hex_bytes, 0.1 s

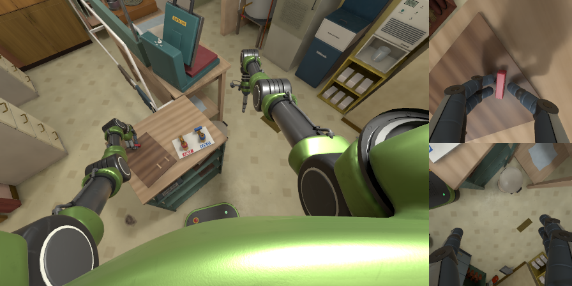R 165 753 649, -1 100 10, -3 -10 99, 126, tips 0 -75 146, 12 74 147, -12 74 147. L -490 925 436, 2 98 -21, -8 21 97, 22, tips 0 20 146, 12 -19 146, -12 -19 146. Base. Camera 956, 0 90 44, 100 0 0

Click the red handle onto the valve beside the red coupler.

800800800800800800000800800800800800800800800800801802806800800800D2B800800800800800800800800800800800800
